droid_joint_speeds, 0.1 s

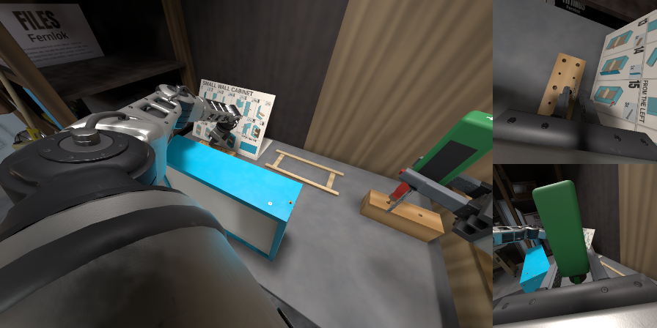R joints 51 42 -56 110 -52 30 -61, 436 23 342, 13 99 0, 99 -13 1, 42. L joints 72 61 -106 47 -110 70 114, 391 673 56, -24 51 -82, 91 43 1, 20. Torso joints 465. Base. Head 50 44. Camera 93 63 542, 46 55 -70, 77 -64 0

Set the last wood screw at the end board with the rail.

[0.00, 0.00, 0.00, 0.00, 0.00, 0.00, 0.00, 0.71, -0.04, -0.03, 0.01, -0.10, 0.03, -0.04, -0.06, 0.82, 0.000, 0.000, 0.000, 0.00, 0.00, 0.00]
